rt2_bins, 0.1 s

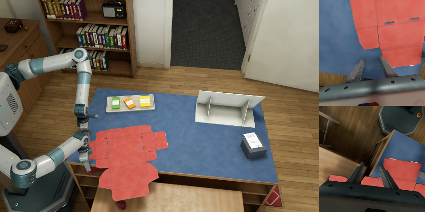R 594 -138 12, 0 -1 -100, -29 96 -1, 59. L 528 79 13, 0 1 -100, 30 -96 -1, 59. Base. Camera 1117 -955 1429, -7 69 -72, 99 11 1

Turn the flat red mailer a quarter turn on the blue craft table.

0 129 124 128 128 128 134 137 124 121 128 128 128 134 136 128 128 128
